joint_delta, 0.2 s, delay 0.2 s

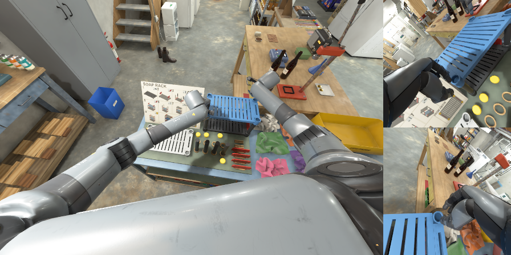R joints 26 47 -26 65 19 -61 70, 639 -531 248, 1 0 -100, 61 -79 1, 17, tips 17 30 124, 25 65 125, 6 64 124, -13 41 60. L joints 46 5 -64 70 22 -54 37, 574 -163 241, 0 1 -100, -80 60 0, 7, tips 17 -31 123, 25 -64 125, 6 -44 67, -13 -42 60. Torso joints 917. Base. Head -10 59. Camera 118 -12 856, 51 -9 -86, -17 -99 0

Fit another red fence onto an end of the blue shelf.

R315592549790510463509507t500496500i500503500m500503500r500499506 L426645506653510505476512t500508500i500492500m500501507r500501506 B500500500 E501500
